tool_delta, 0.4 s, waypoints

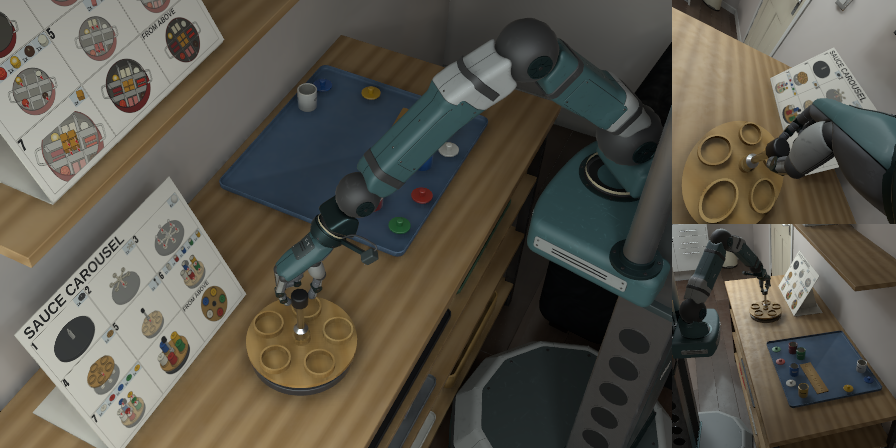R -63 1304 1054, 0 100 0, -95 0 -32, 18, tips 14 24 124, 15 69 125, 7 44 70. Base. Camera 1473, 0 73 69, 100 0 0

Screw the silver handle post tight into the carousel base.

R500500500500500500493t482506500i518494500m500500499 B500500500
